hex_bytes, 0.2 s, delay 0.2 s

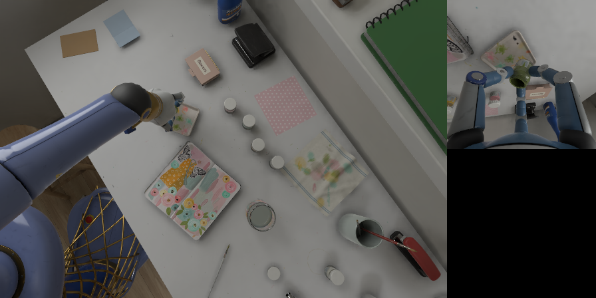R -156 679 201, 7 97 24, -12 -23 96, 31, tips 0 -24 145, 21 11 145, -21 11 146. Camera 759, 0 99 12, 100 0 0

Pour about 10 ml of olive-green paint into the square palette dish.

80681A82577C8E29E4E2D800800800800800800800800800
